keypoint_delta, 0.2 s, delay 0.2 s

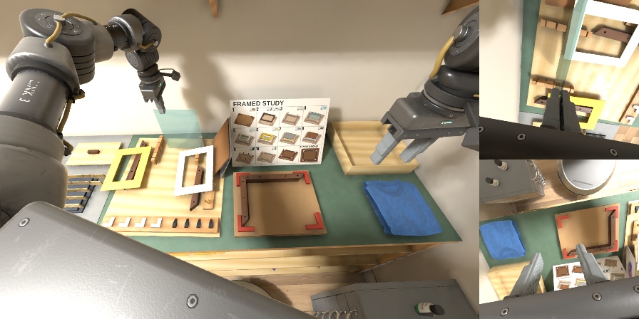R 296 300 243, 0 100 0, -100 0 -8, 50. L -303 494 634, -1 100 0, -2 0 -100, 2. Base. Head 20 52. Camera 762, 0 79 62, 100 0 0

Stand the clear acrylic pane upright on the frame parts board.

R501501501500499499500499499 L501528501499500487500500511 B500500500 E500500
